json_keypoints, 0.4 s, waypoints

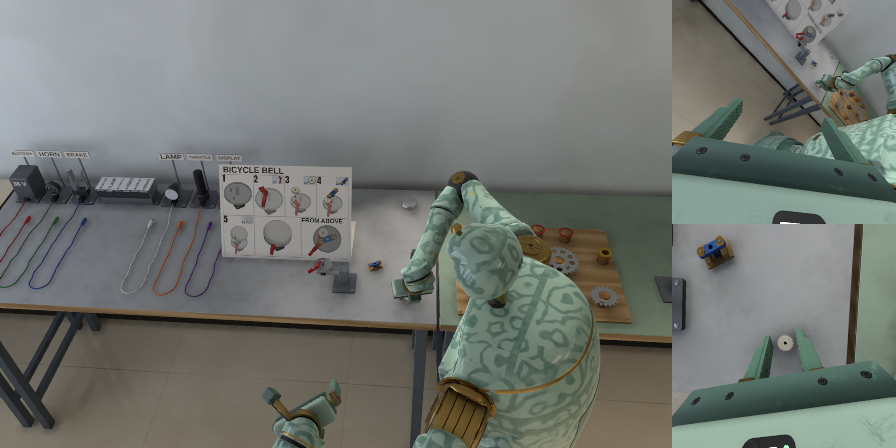R 390 -258 18, 28 -36 -89, -80 -59 -1, 33. L 361 323 311, 37 -72 -59, -64 -66 40, 110. Base. Camera -73 882 1433, 38 -63 -67, -88 -48 -5
{"right": {"points": [357.2, -214.4, 124.7, 411.4, -242.0, 18.0, 369.0, -273.4, 17.6]}, "left": {"points": [316.9, 409.0, 382.2, 319.3, 280.3, 336.9, 402.2, 365.8, 284.8]}, "base": [0.0, 0.0, 0.000]}

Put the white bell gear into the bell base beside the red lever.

{"right": {"points": [357.7, -213.9, 121.9, 412.1, -241.5, 15.2, 369.7, -272.9, 14.8]}, "left": {"points": [317.0, 409.0, 382.1, 319.4, 280.3, 336.9, 402.3, 365.8, 284.7]}, "base": [0.1, 0.0, 0.000]}
